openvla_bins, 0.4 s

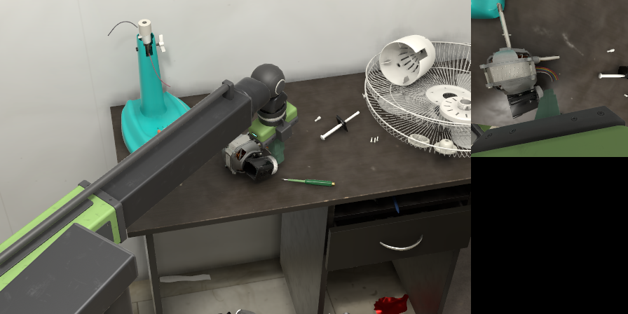R 100 -1 1856, 12 62 77, 74 -58 35, 0. Camera 1314, -1 -73 -68

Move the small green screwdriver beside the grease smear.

145 129 127 121 117 106 0
